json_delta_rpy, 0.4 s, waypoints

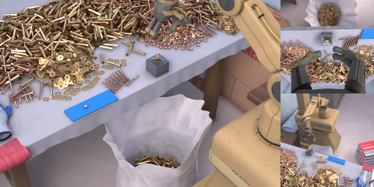R 80 -416 136, 2 -5 -100, 100 4 2, 23, tips 0 -19 108, 10 18 109, -10 18 109. Camera 783 389 905, -45 -58 -68, -80 60 1

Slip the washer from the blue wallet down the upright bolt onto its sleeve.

{"done": true}
